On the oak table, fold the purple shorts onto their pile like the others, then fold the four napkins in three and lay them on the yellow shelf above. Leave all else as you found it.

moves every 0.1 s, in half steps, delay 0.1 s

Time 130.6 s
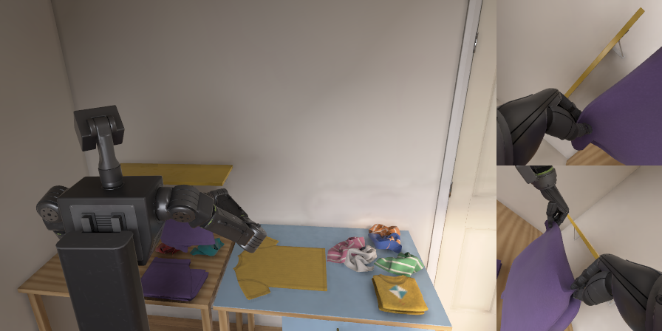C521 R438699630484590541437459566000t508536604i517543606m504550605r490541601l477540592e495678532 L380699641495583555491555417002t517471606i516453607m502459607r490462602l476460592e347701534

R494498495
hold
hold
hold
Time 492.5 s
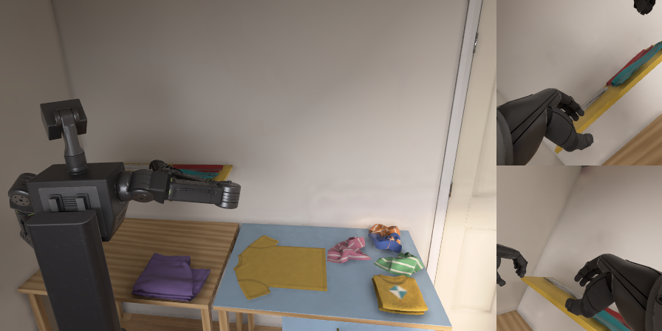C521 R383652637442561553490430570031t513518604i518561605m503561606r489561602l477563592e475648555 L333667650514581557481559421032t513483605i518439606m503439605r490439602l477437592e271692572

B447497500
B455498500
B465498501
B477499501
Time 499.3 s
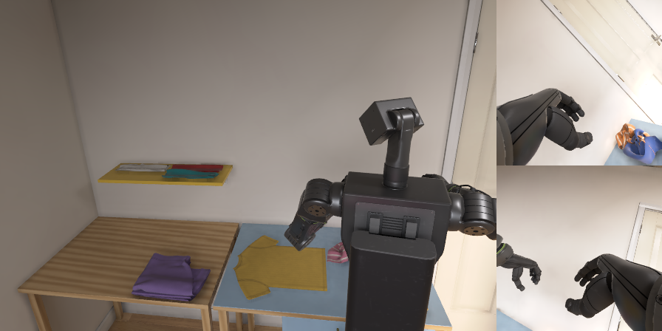C521 R662652565462561569513430570031t513518604i518561605m503561606r489561602l477563592e724648461 L628672606532584543450553432028t512481605i518440606m503440605r490440602l477438592e543688548

L539520554496508504500
L533516548496506504500
L525512537498506504500
L512506519
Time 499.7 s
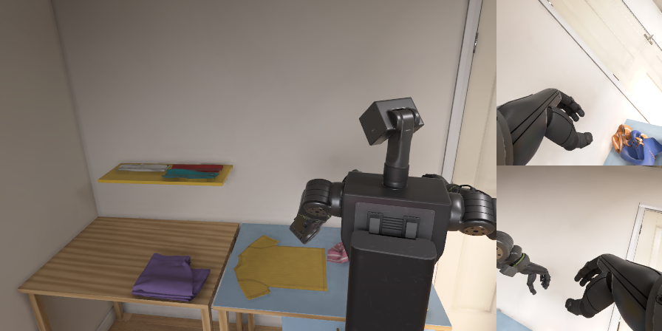C521 R662652565462561569513430570031t513518604i518561605m503561606r489561602l477563592e724648461 L635676616531587538446550432028t512481605i518440606m503440605r490440602l477438592e548685554

L503502506500502500500
L498500500
hold
hold
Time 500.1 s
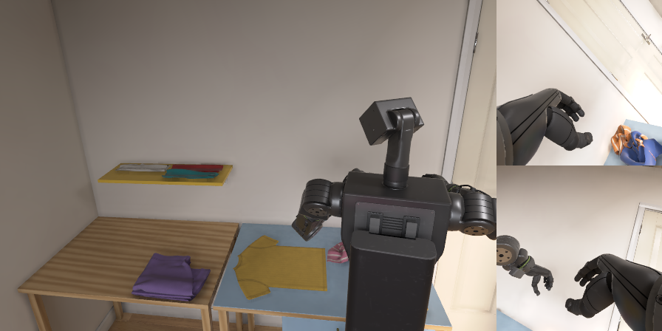C521 R662652565461561569513430570031t513518604i518561605m503561606r489561602l477563592e724648460 L637677618531587537444549433028t512481605i518440606m503440605r490440602l477438592e550683555

hold
R498504498 L498504498
R498512498e500514502 L498512498e498510504
R496522498e500526502 L496522498e498522504
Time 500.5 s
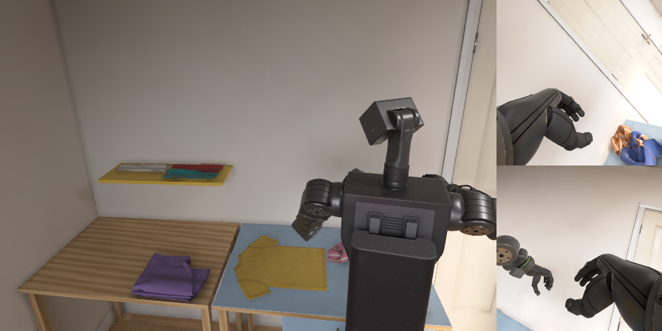C521 R662653565461561569513430570031t513518604i518561605m503561606r489561602l477563592e724648460 L637677618531587537444549433028t512481605i518440606m503440605r490440602l477438592e550683555

R496534498e500538504 L496532500e500534504
R498542500e500546502 L498542500e502542502
R498552500e498552502 L498552500e500550500
R498562498e498558500 L498562498e500554496
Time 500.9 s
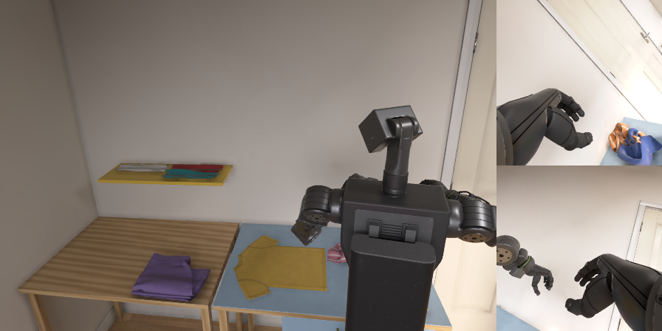C521 R662659565461561569513430570031t513518604i518561605m503561606r489561602l477563592e724654460 L637684618531587537444549433028t512481605i518440606m503440605r490440602l477438592e550689555

R496558498e498556500 L496558498e500554498
R496552498e500554500 L496552498e500552500
R498552498e500554502 L498550498e502552500
R498552498e500554500 L498552498e502552500
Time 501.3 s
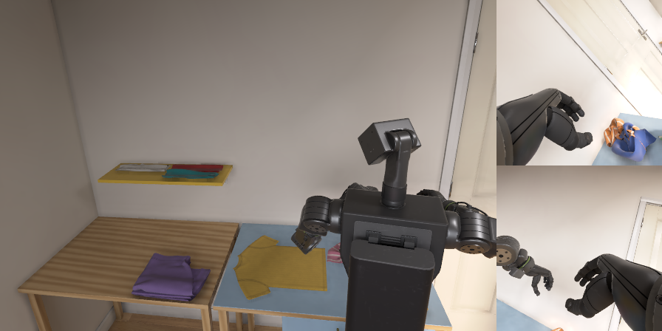C521 R661669565461561569513430570031t513518604i518561605m503561606r489561602l477563592e723663460 L637694618531587537444549433028t512481605i518440606m503440605r490440602l477438592e549698555

R498550498e500552502 L498550498e502550500
R498550498e500552502 L498550498e500550500
R496548498e500552502 L496548498e502548502
R496548498e500550502 L496546498e502548502
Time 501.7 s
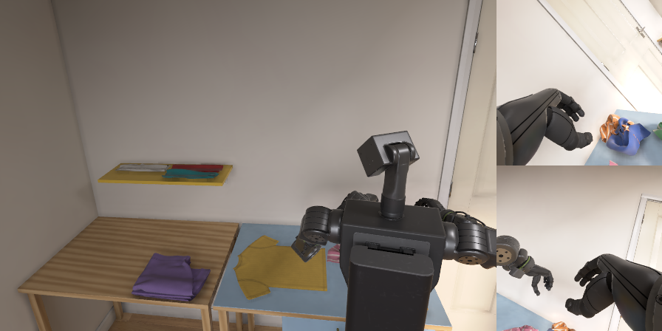C521 R662679565461561569513430570031t513518604i518561605m503561606r489561602l477563592e723672460 L637703618531587537444549433028t512481605i518440606m503440605r490440602l477438592e549707555

R496548498e500550502 L498548500e502548502
R498548498e500550502 L498548500e502548502
R498550498e500552502 L498550498e502550500
R498548498e500552502 L498548498e502550500
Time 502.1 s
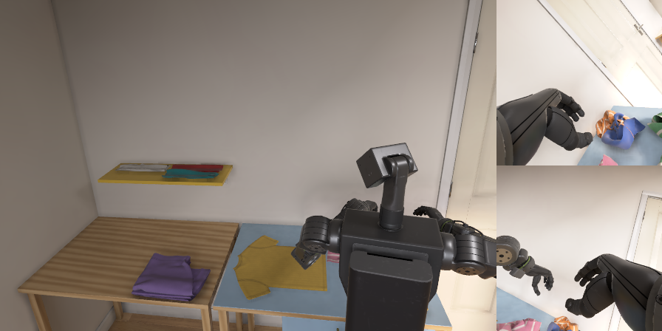C521 R661688564461561569513430570031t513518604i518561605m503561606r489561602l477563592e723681460 L637712618531587537444549433028t512481605i518440606m503440605r490440602l477438592e549716555

R498550498e500552502 L498550498e502550500
R498548498e500552502 L498548498e502550502
R498552500e500554502 L496550498e500552500
R498548500e500552502 L496548500e502550502
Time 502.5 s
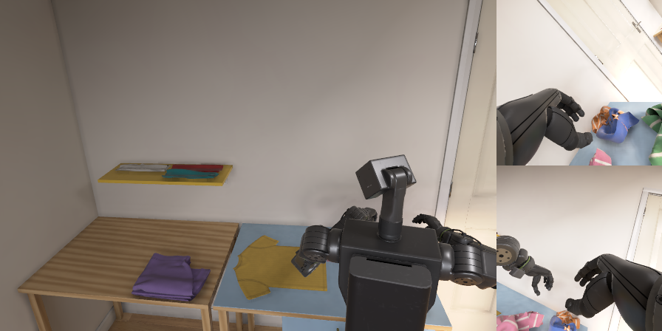C521 R662697564461561569513430570031t513518604i518561605m503561606r489561602l477563592e723690460 L637721618531587537444549433028t512481605i518440606m503440605r490440602l477438592e549725555

R498550498e500552502 L498550500e502550500
R496550498e500552502 L498550500e502550500
R496550498e500552502 L498550498e502550500
R498546498e500550502 L498546498e500548502
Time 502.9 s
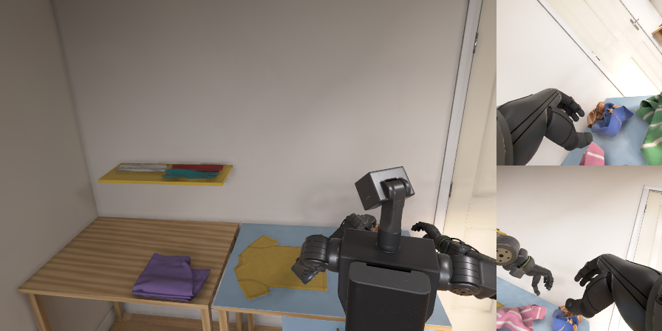C521 R661706564461561569513430570031t513518604i518561605m503561606r489561602l477563592e723699460 L637730618531587537444549433028t512481605i518440606m503440605r490440602l477438592e549734555

R498546498e500550502 L498546498e500548502
R498546498e500550502 L498546498e502548502
R498544500e502548504 L498544498e502548502
R498536500e502542504 L498534500e504544504
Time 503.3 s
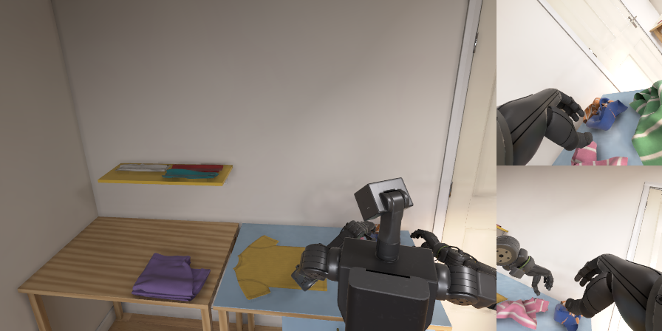C521 R661714564461561569513430570031t513518604i518561605m503561606r489561602l477563592e723708460 L637739618531587537444549433028t512481605i518440606m503440605r490440602l477438592e549743555

R498524498e502530504 L498524500e504532504
R498512498
hold
hold
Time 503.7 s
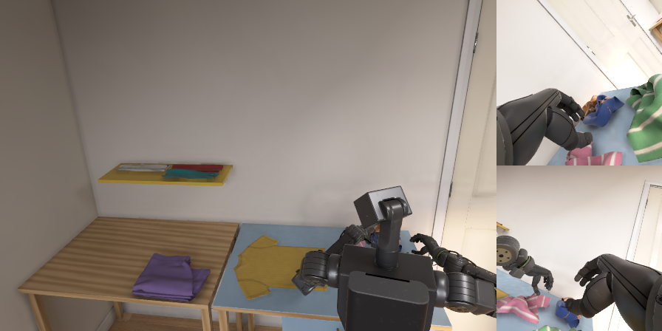C521 R662718565461561569513430570031t513518604i518561605m503561606r489561602l477563592e724714461 L637743618531587537444549433028t512481605i518440606m503440605r490440602l477438592e550749555

L501504506498498498500t500498500i500503500m500501500r500502500l500502500
L507508515494496497500t500497500i500502500r500504500l500504500
L513514527492494495500t501492499i500504499m500502500
L517518536491494493500t500499500i500501500m500501500
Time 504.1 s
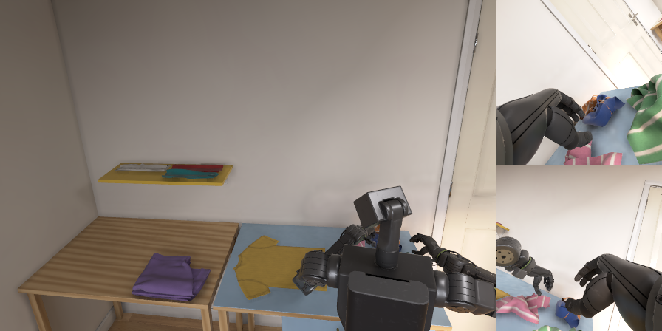C521 R662718565461561569513430570031t513518604i518561605m503561606r489561602l477563592e724714461 L638744620532588536445548431025t513479605i518442606m503441605r490442602l476441592e551749556

L520520540489492491500t500495499i500504500m500501500
L522522540487492491500t500502500i500500501m500502500
L524522539487492491500e528480517
L522524538489492491500i500499500e520474522
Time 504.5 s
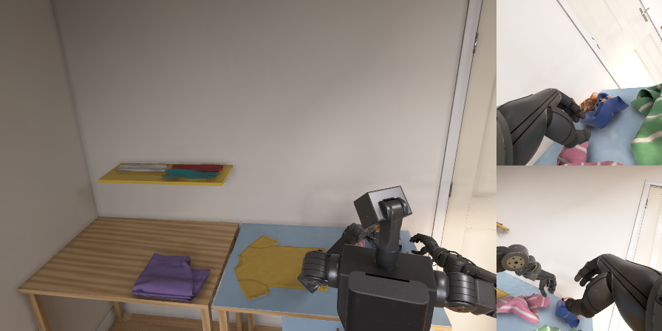C521 R662718565462561569513430570031t513518604i518561605m503561606r489561602l477563592e724714461 L642747627535589531451545425020t513476604i518445606m503443605r490444602l477442592e556747557

L523524536489492491500e518468526
L523524536489492491500e520468524
L523526536489492493500e528472519
L523526536489492493500e537476514
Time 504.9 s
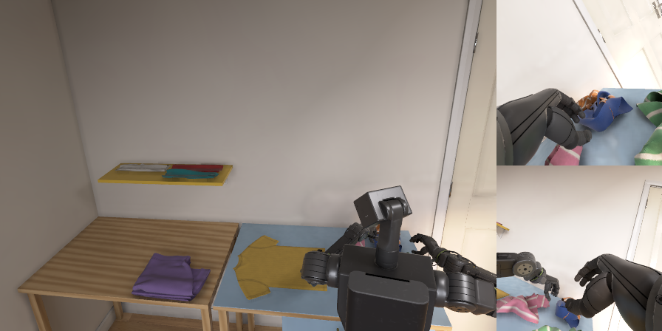C521 R662718565462561569513430570031t513518604i518561605m503561606r489561602l477563592e724714460 L646751633538589526456542421021t513478604i518444606m503444605r490444602l477442592e560742561

L525526535491494493500
L527526533494496495500
L527528531496496496500
L527528529
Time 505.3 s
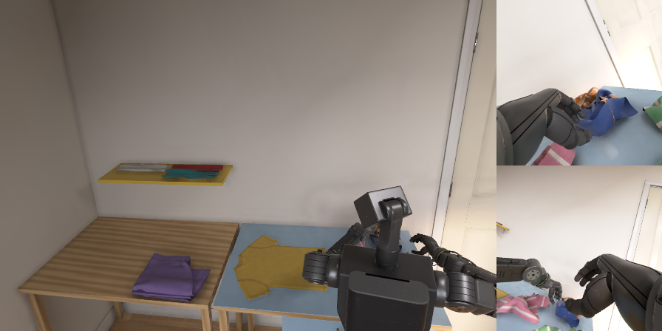C521 R662718565462561569513430570031t513518604i518561605m503561606r489561602l477563592e724714461 L651756639540589522460539417021t513478604i518444606m503444605r490444602l477442592e566738563

L524524522498498498500
L516518518498498498500
L507512509
hold
